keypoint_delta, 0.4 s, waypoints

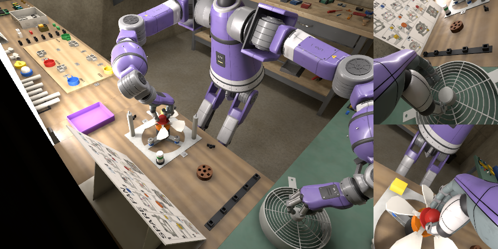R -67 610 668, 2 100 -1, 80 -1 60, 27, tips 16 26 124, 24 68 125, 7 68 125, -10 40 66. L 361 624 311, 0 100 0, 99 0 -10, 43, tips 15 -18 125, 23 -75 125, 6 -76 125, -10 -40 66. Base. Camera 727, 3 70 72, 100 -4 0

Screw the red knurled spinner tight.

R501501498521499490474500514t500505499i500495500m500498500r500500500 L500500500496501501505501500t500500500i500500500m500500500r500500500 B500500500
